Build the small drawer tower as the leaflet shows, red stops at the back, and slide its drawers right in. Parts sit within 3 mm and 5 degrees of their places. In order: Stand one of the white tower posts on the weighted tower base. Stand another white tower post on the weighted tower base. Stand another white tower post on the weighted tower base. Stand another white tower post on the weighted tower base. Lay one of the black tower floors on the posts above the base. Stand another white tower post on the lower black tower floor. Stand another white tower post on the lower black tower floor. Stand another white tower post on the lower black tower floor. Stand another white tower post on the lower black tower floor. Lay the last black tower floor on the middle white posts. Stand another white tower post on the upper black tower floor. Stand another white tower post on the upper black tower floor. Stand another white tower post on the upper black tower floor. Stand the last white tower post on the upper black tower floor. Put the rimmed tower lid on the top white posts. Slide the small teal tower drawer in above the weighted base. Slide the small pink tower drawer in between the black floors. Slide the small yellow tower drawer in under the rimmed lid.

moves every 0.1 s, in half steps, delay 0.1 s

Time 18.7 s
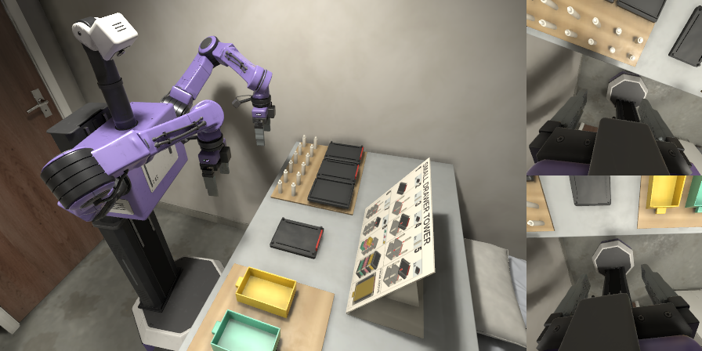C538 R453643426500600500478500402094e409578355 L486647496500600500479500402094e439586565

hold
R500494500 L500494500
R500482500e500482500 L500482500e500482500
R500462500e500464500 L500462500e500464500
R500442500e499446501 L500442500e499446499
R500432500e497440500 L500432500e499438499
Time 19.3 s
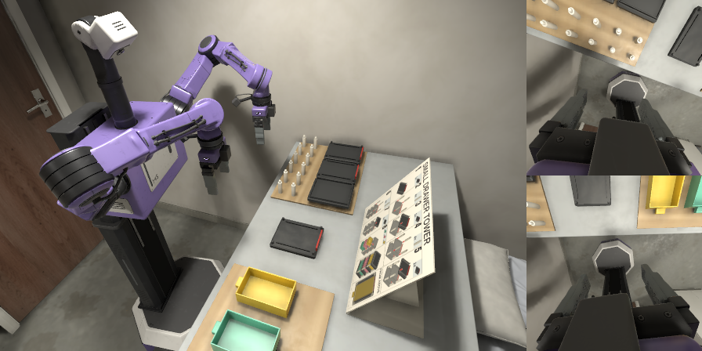C538 R453640426500600500478500402094e409574355 L486644496500600500479500402094e439583565

R500432500e497438500 L500432500e499436499
R500436500e500438500 L500434500e499438499
R500444500e501440499 L500444500e501440501
R500460500e504450499 L500460500e504452502
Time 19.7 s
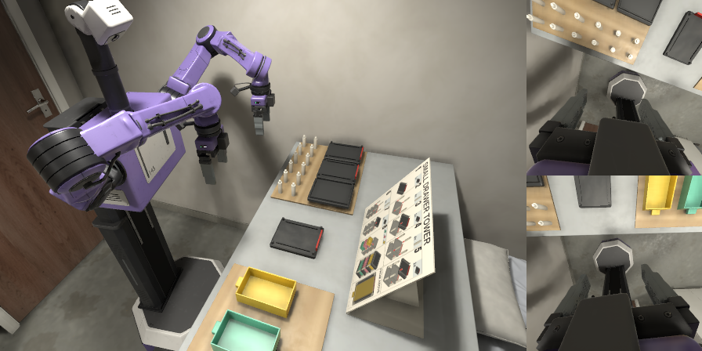C538 R453631426500600500478500402094e408567356 L486635496500600500479500402094e438575565

hold
hold
R500498500
hold
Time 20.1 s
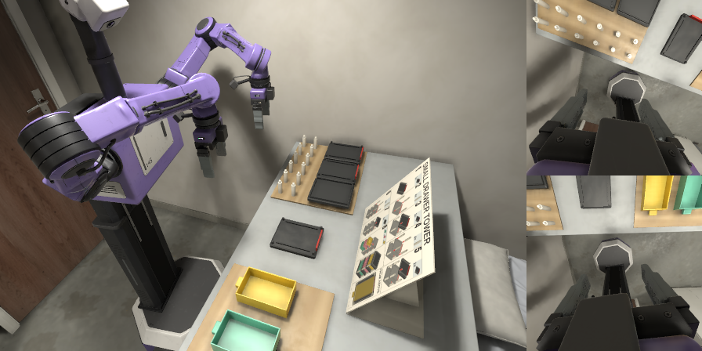C538 R453626426500600500478500402094e409561355 L486631496500600500479500402094e439569565

hold
hold
B501500495
B502500487
B503500477
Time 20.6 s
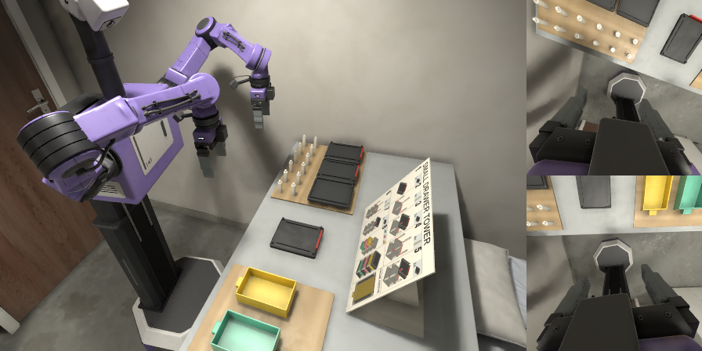C538 R453626426500600500478500403094e409561355 L486630495500600500478500402094e439569565

R500500497 L500500497 B504500468
L499500496 B505500459
B506500451
L500500497 B507500444
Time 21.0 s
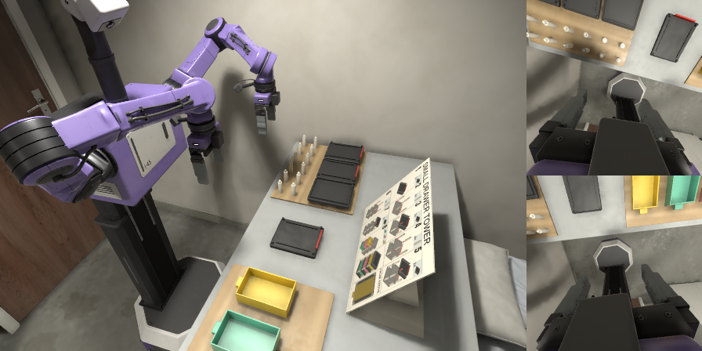C538 R451626418500600500468500405094e401561352 L491630484500600500469500405094e449569559

R499500499 L500500497 B508500437
B509499431
B510499425
R499500496 B511499421
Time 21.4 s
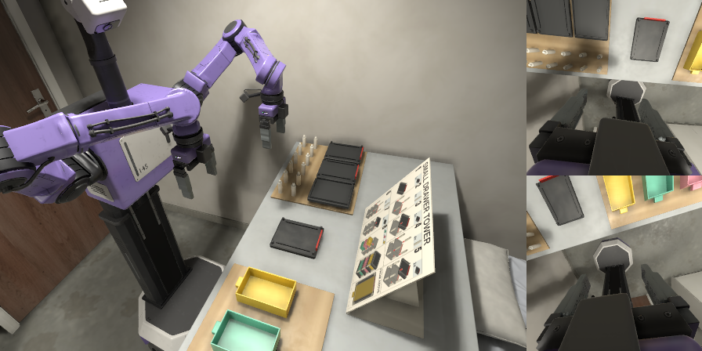C538 R445626403500600500452500412094e385561347 L496631460500600500452500412094e468569543

B511499417
B511499414
L499498499 B512499412
B512499411
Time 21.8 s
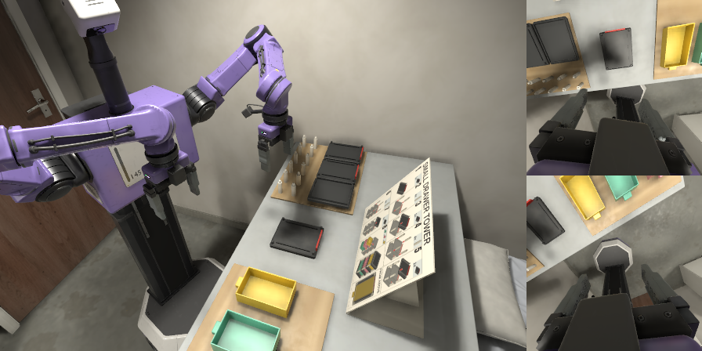C538 R433626385500600500433500426094e362561346 L496631430500600500433500426094e488569517

B512499411
B511499412
B511499415
B511499418
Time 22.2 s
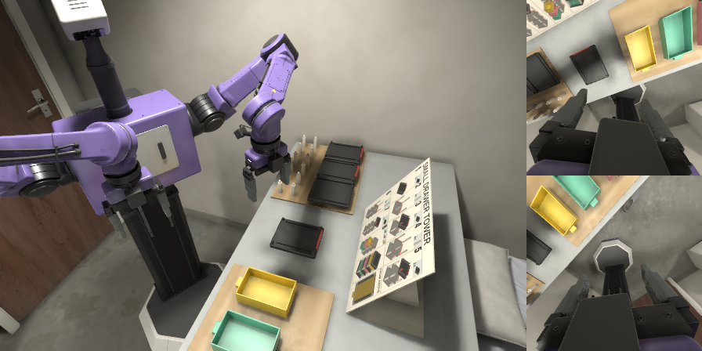C538 R416626370500600500417500445094e338561349 L489631397500600500417500445094e502569484

B510499422
B510499427
B509499432
L500500503 B508499439
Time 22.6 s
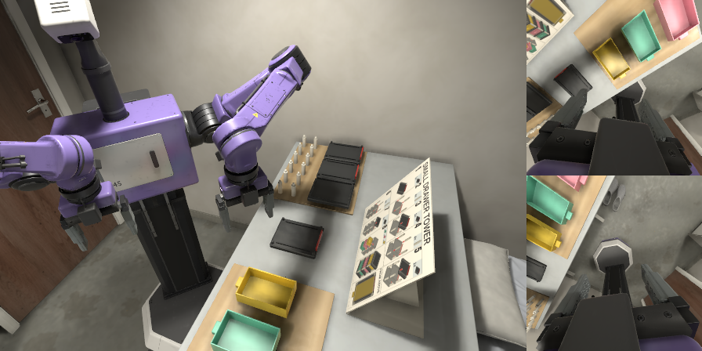C538 R400626361500600500407500464094e318561358 L476630372500600500407500464094e508569453

B507499446
B506499454
R503498503 B505500462
L501500501 B504500471
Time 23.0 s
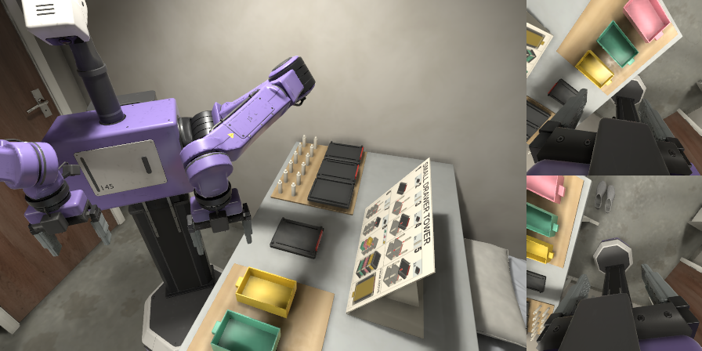C538 R387626357500600500402500478094e305561367 L464630357500600500402500478094e508569431

B503500480
L503500503 B501500488
R503500500 B497500497
B489500504
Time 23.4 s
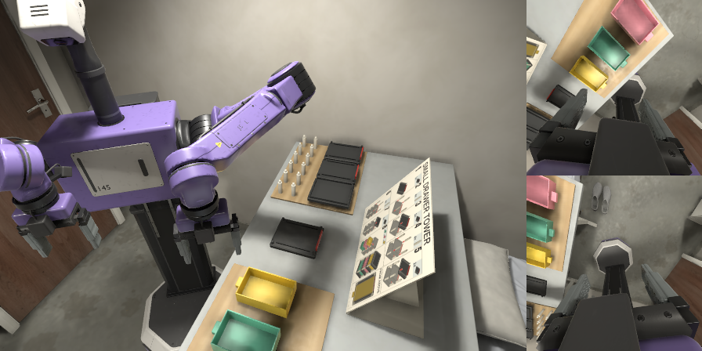C538 R383626356500600500401500483094e301561371 L460631352500600500401500483094e507569422

B478499510
B466499514
B454499516
R498496510 L500496508 B445499519
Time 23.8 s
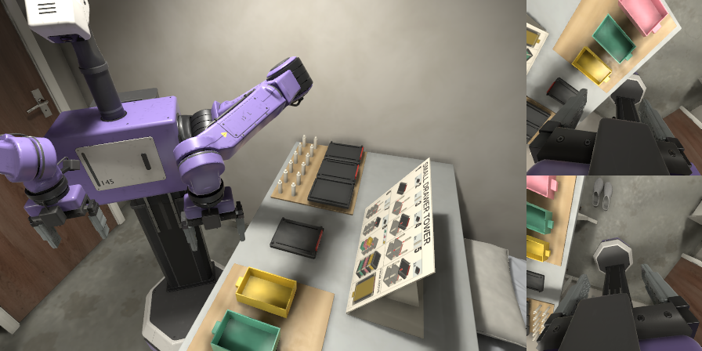C538 R385626365500600501402500480094e302561376 L462631364500600500402500480094e506569433

B437499523
B433498527
B430498528
B429498529
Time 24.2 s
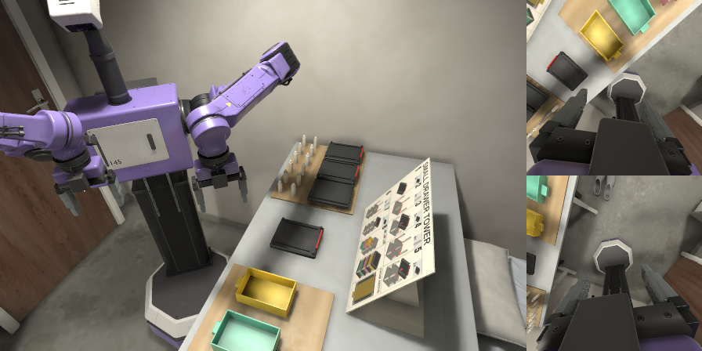C538 R385626391500600500404500473094e301561395 L462631395500600500404500473094e502569464

B431498526
L499498501 B435498525
B441499523
B449499519
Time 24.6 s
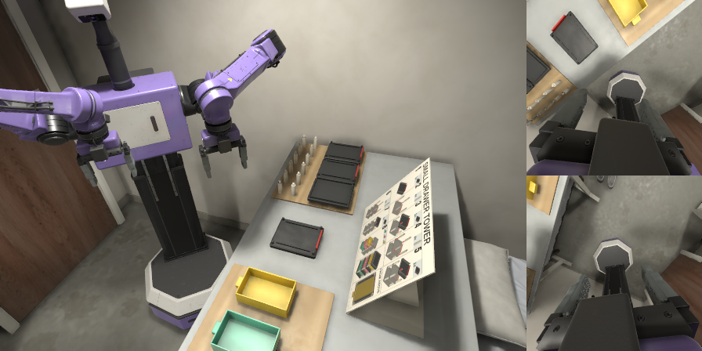C538 R383626422500600500406500466094e299561420 L459630432500600500406500465094e492569508

B459499517
L500502494 B470499513
B482500506
B495500504
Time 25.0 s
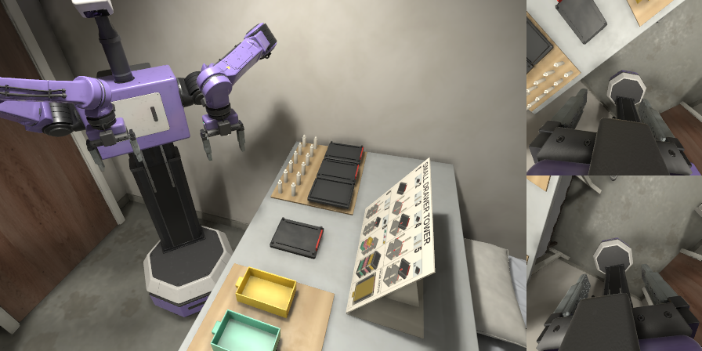C538 R381626434500600500407500462094e298561429 L457630447500600499408500462094e488569524

B507500513
B519500529
B530501548
L507504499 B539502563
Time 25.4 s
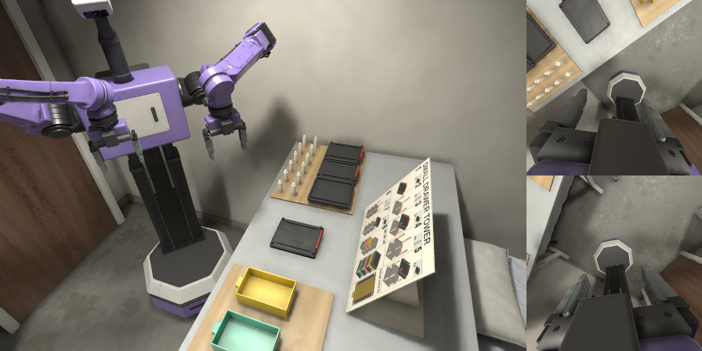C538 R385626431500600500409500459094e301561426 L461630447500600500409500458094e488569526

R509502498 L508504500 B545503573
B549504577
B551504579
R501500501 B550504576
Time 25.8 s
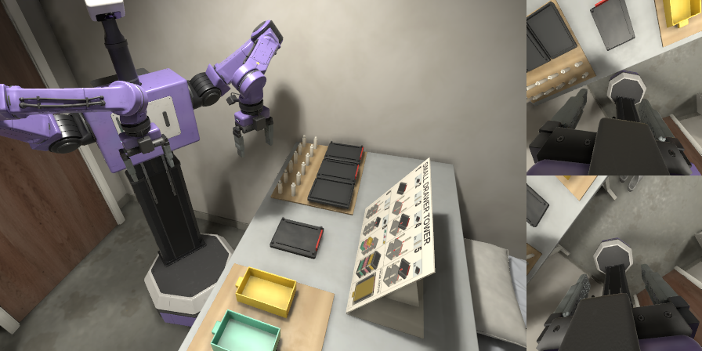C538 R413626421500600500419500441094e328561401 L483631452500600500419500441094e494569534

B546503569
B540503560
B531502547
R494498503 B521502532
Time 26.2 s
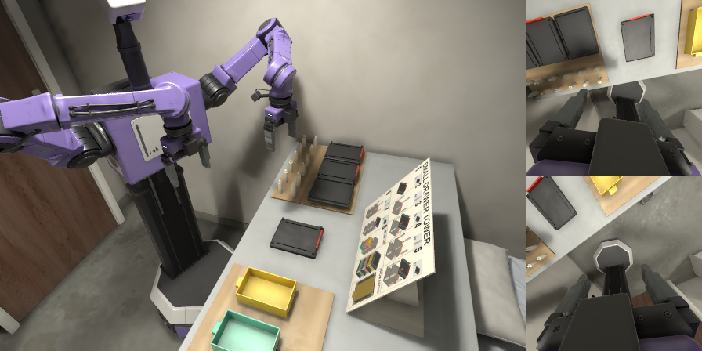C538 R440626416500600500432500427094e362561380 L503631460500600500432500427094e497570543

L494496503 B510501513
R490498501 L493496498
L493496498
R494498500
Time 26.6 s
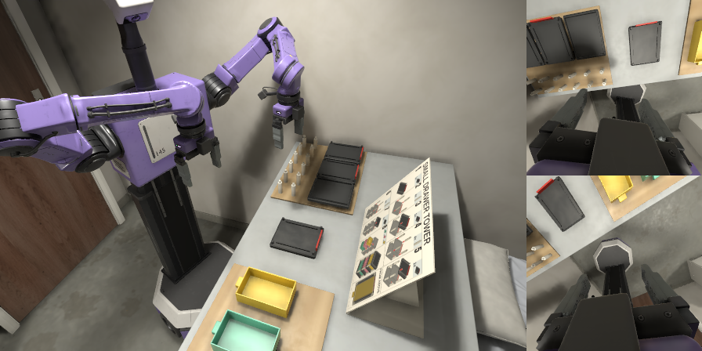C538 R445626416500600500434500424094e372561375 L507631462500600500435500424094e498569545

hold
hold
hold
hold
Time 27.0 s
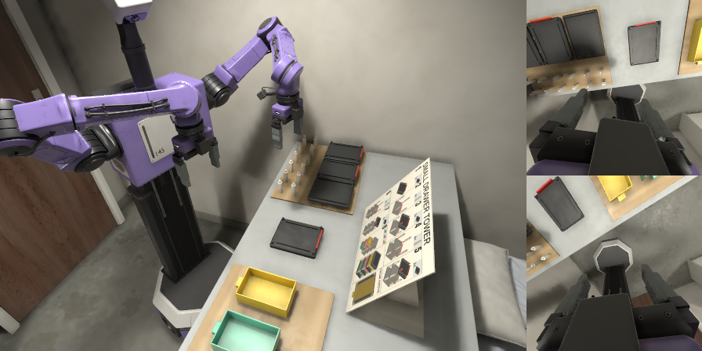C538 R444626416500600500434500425094e372561375 L507631461500600500435500424094e498569545

hold
L497502500 B500500500
L489514497503502506500e499494493
L469536493505504514500e497484479
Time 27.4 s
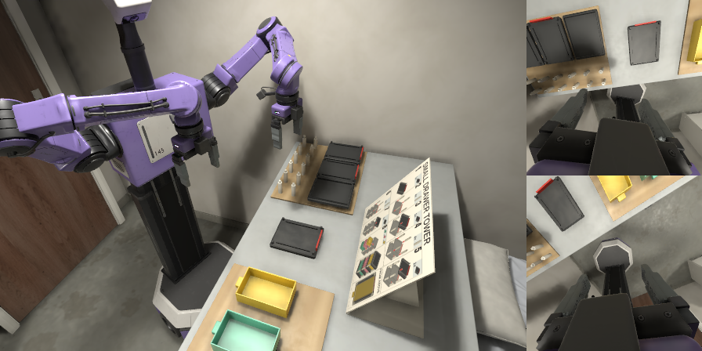C538 R444626416500600500434500425094e372561375 L506631461500600500435500424094e498569545

L444564489507508526500e493472457
L418592488510508537500e489458437
L406616491511504544500e481450417
L408632497509494546500e475444398
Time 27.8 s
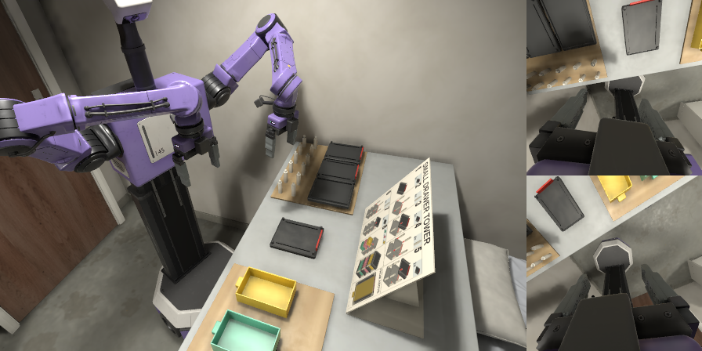C538 R444626416500600500434500425094e372561375 L498640460487599504432494427094e498566540

L425644506507482540500e464444384
L457648518502470526500e455446373
L500644530500462506500e445452371
L548634543498456486500e439462371
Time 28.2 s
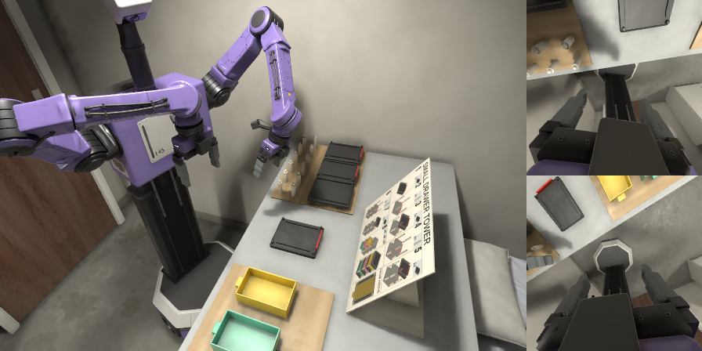C538 R444626416500600500434500425094e372561375 L487661460466594506441484421094e494558524

L588614555497458467500e436470380
L616586565498462453500e436478394
L626558570501470448500e439484409
L615532563502478449500e448490428
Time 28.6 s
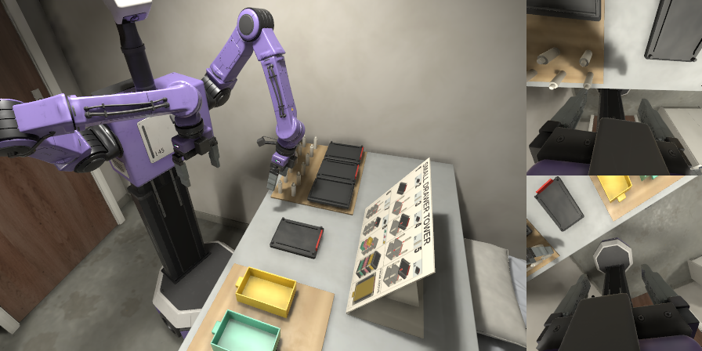C538 R444626416500600500434500425094e372561375 L498679468479598499457490410094e485553505

L588514549503486462500e461494449
L554504529503492476500e475496469
L526500514502496487500e487498482
hold
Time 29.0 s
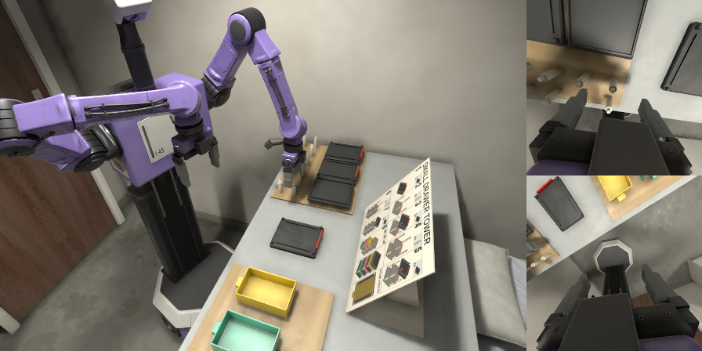C538 R444626416500600500434500425094e372561375 L511681476498600500463499407094e479552496

L503500503
hold
hold
L500500500500500500460
L500500500500500500460
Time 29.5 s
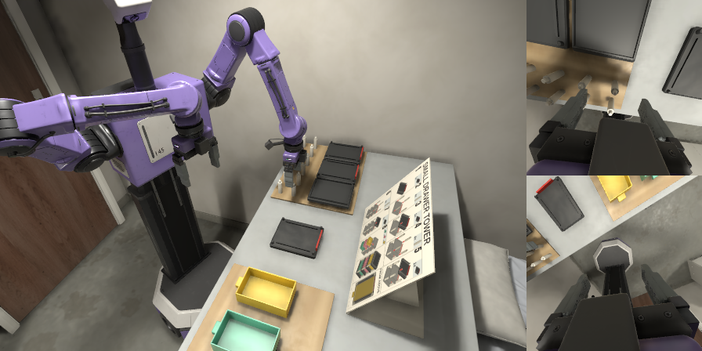C538 R444626416500600500434500425094e372561375 L511681476500600500464500407094e479552495

L500500500500500500460
L500500500500500500482
hold
hold
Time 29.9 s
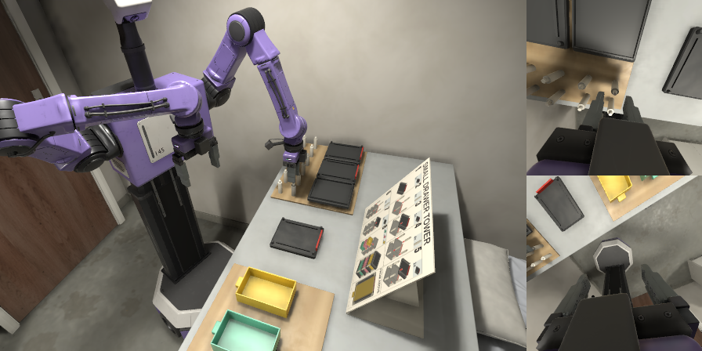C538 R444626416500600500434500425094e372561375 L512681476500600500464500407036e479552495

hold
L499516499
L499538499
L500560497
L501574499
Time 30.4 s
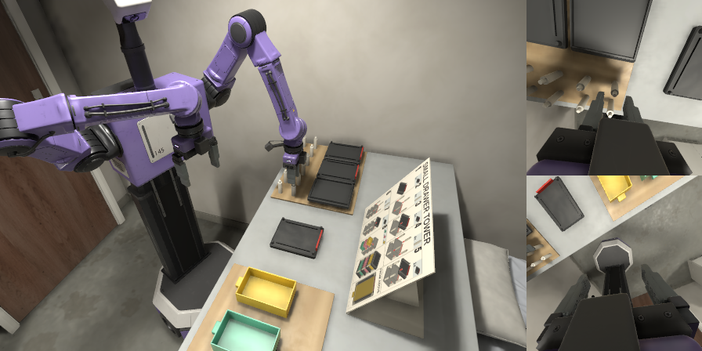C538 R444626416500600500434500425094e372561375 L511684476500600500464500407036e480553495

L501574499
L500568500499500499500
L500548500
L499528501
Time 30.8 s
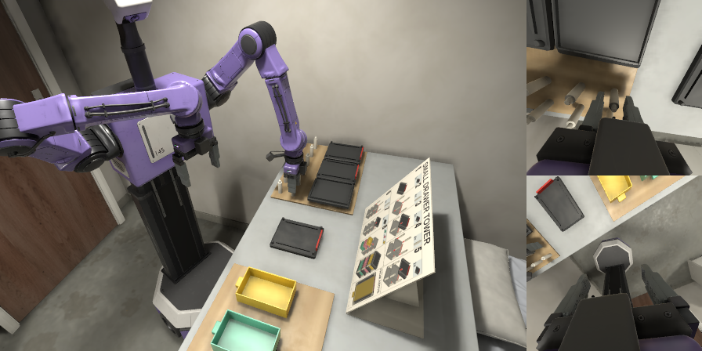C538 R444626416500600500434500425094e372561375 L512695476500600500464500407036e486560491

hold
L500504500500500500464
hold
L500502500
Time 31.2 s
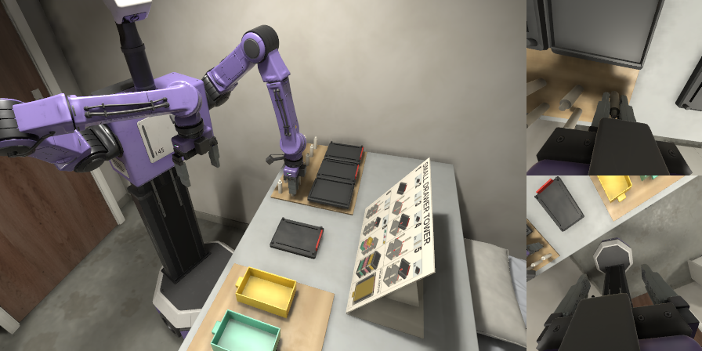C538 R444626416500600500434500425094e372561375 L512697476500600500464500407016e488563490

hold
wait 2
R496500474500508500500 L500474497
R491500446500516500500 L501450489
R483500407500528500500 L505438452
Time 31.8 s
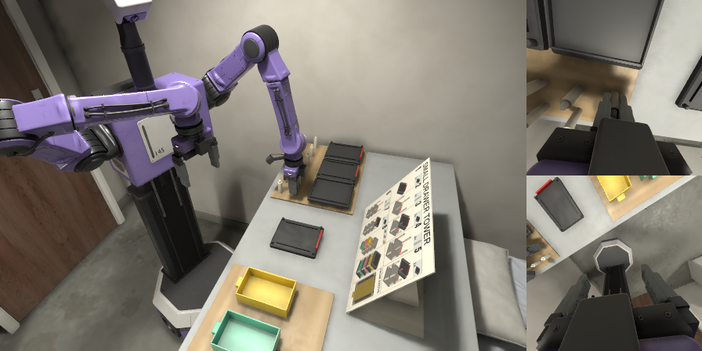C538 R444626414500600500433500426094e372561374 L512696476500600500464500407016e488563489

R476500381500536500500 L508442411
R471500361500542500500 L513460375
R471500353500546500500 L517474352
R473500349500546500500 L519486345
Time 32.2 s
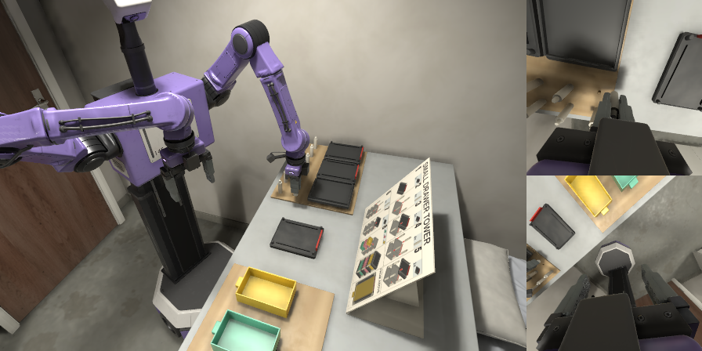C538 R441626397500600500421500439094e363564371 L513688464500600500464500407016e482558487

R474500350499546501500 L519492342
R473500352499546501500 L519494342
R471500356499546501500 L519494342
R473500370499540501500 L517494341
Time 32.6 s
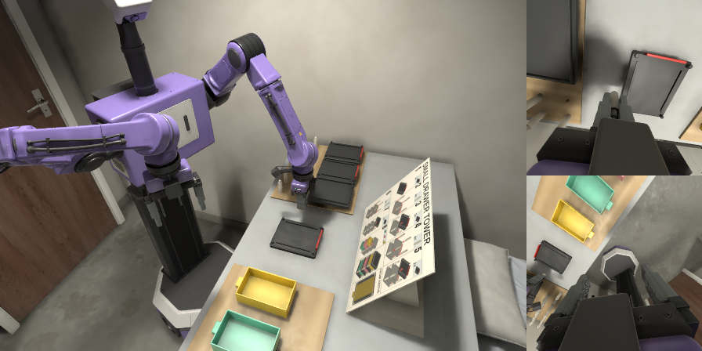C538 R438626375500600501409500459094e354569368 L517687440500600501464501407016e478565476

R478500390499534501500 L517494341e505578449
R486500426 L517496341e515590454
L517504349e524604461
L515522380e524606467
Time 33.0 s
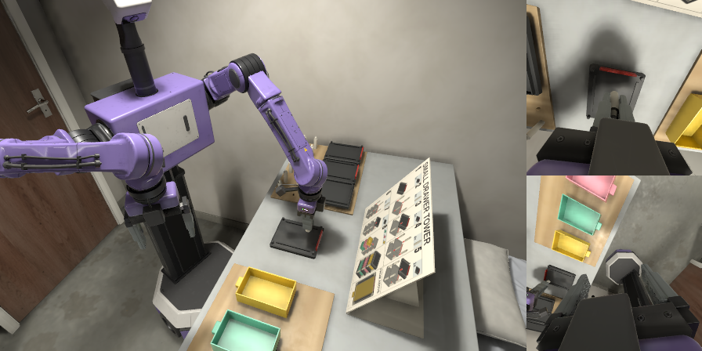C538 R434626359500600501403500475094e351571367 L519686416500600501463501407016e479576468

L512540418
R500498500499502499500 L508540455
L505528479
hold
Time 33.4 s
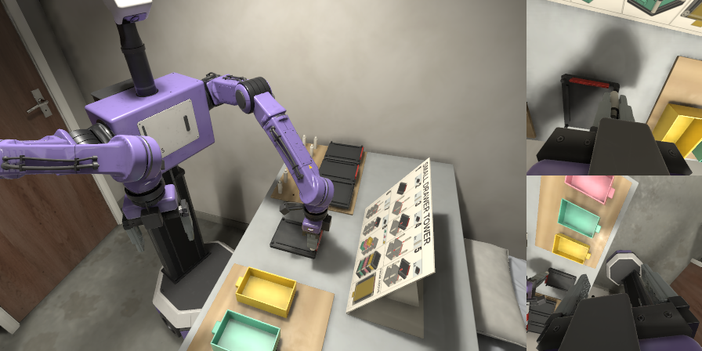C538 R434626358500600500403500476094e351571367 L521691403500600500464500407016e482591463

R499500501500500500500
hold
R500500500
hold
L501502501
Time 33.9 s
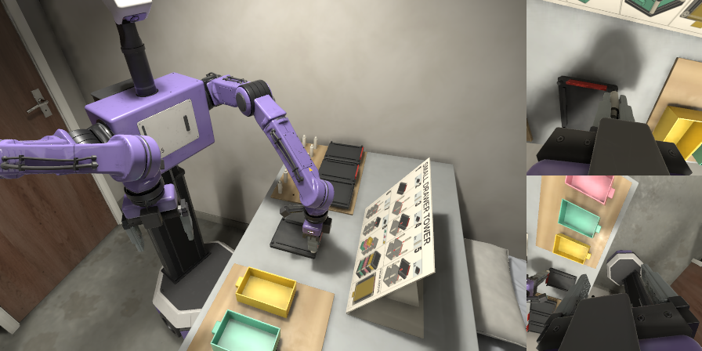C538 R434626358500600500403500476094e351571367 L522692403500600500464500407016e482593463

L501504501
L501508501
L501510501
L500514500
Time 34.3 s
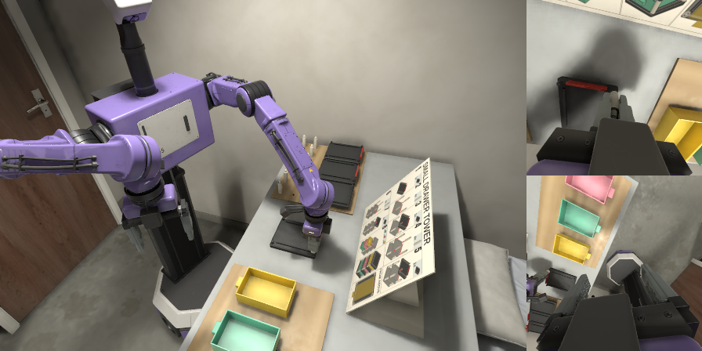C538 R434626358500600500403500476094e351571367 L522693403500600500464500407016e482594463

L500516500
L499516501
L500516500
L500514500
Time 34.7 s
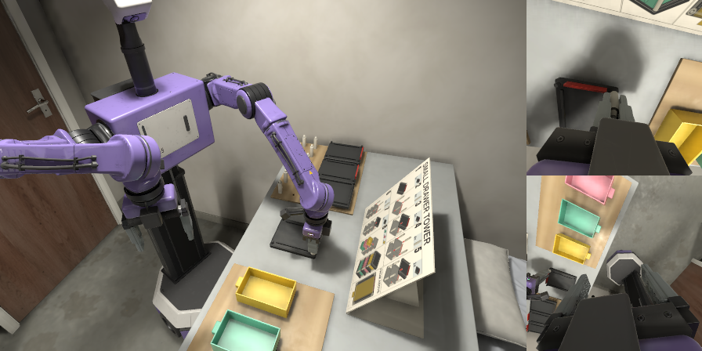C538 R434626358500600500403500476094e351571367 L522695403500600500464500407016e482595462

L500512500
hold
hold
hold
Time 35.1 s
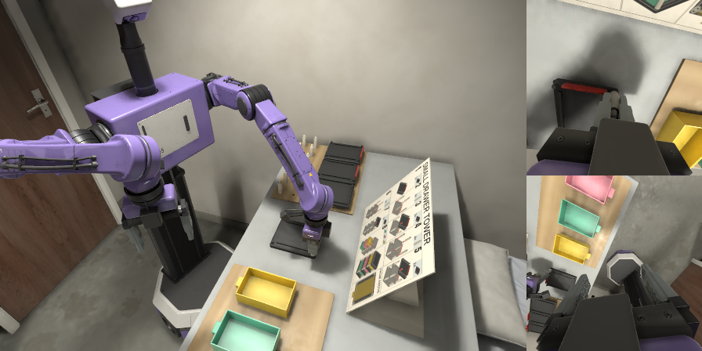C538 R434626358500600500403500476094e351571367 L522696403500600500464500407016e482596462

hold
L500504500500500500520
hold
hold
hold
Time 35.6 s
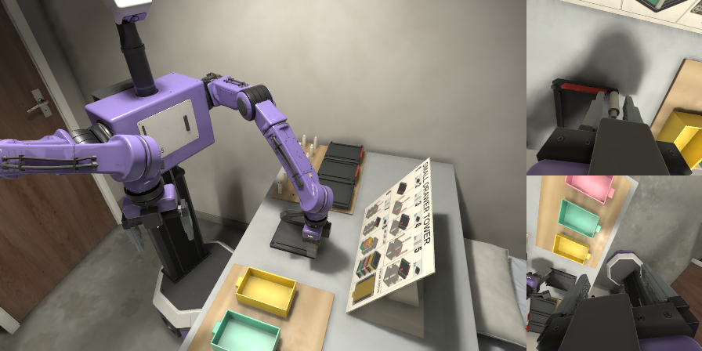C538 R434626358500600500403500476094e351571367 L522697403500600500464500407036e482596462

L500486500
L500460500
L497432511
L493408531
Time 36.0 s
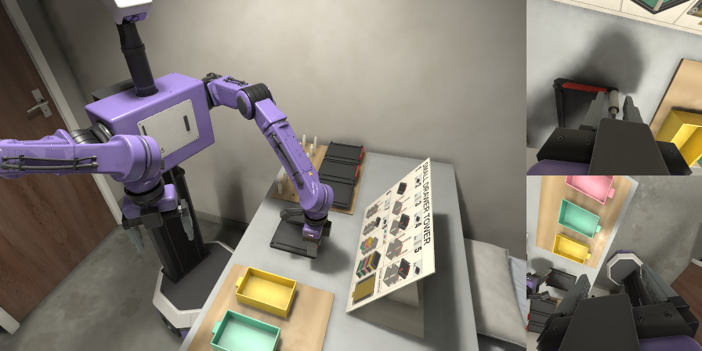C538 R434626358500600500403500476094e351571367 L522694403500600500464500407036e482595462

L483414564
L473438598
L463468626
L458490644
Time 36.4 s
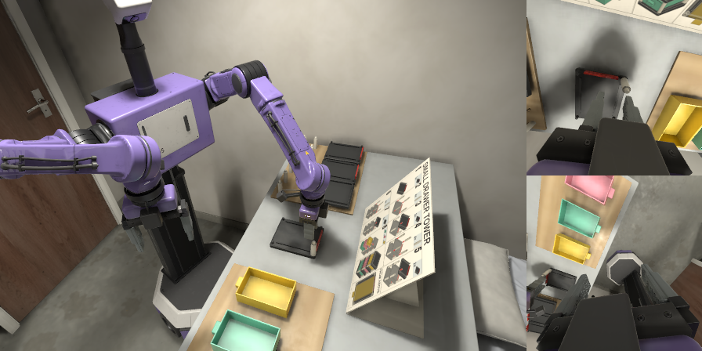C538 R434626358500600500403500476094e351571367 L519682412501600499464500407036e480580467

L456500651
L456504654
L456504654
L456504654
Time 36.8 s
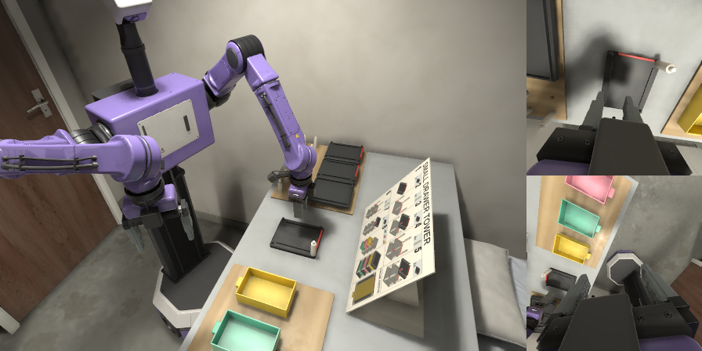C538 R434626358500600500403500476094e351571367 L513682433501600499464500407036e478565476

L456506654
L456506651
L456506651
L456504648
